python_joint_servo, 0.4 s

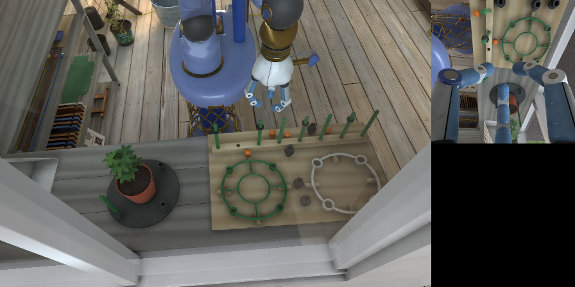R joints -10 11 18 94 -5 76 52, 442 176 319, 1 -2 -100, 92 -40 2, 30, tips 0 -23 146, 20 12 146, -20 12 146. Torso joints 578. Base. Camera 920 60 887, -54 -3 -84, 5 100 -7
arm.servo_j([-0.179, 0.191, 0.310, 1.632, -0.085, 1.326, 0.915])
arm.gripper.move(0.030)
arm.move_thumb(0.000, -0.023, 0.146)
arm.move_index(0.020, 0.012, 0.146)
arm.move_middle(-0.020, 0.012, 0.146)
torso.move(0.578)
base.move(0.000, 0.000, 0.000)

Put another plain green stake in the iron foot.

arm.servo_j([-0.264, 0.232, 0.368, 1.823, -0.100, 1.107, 0.933])
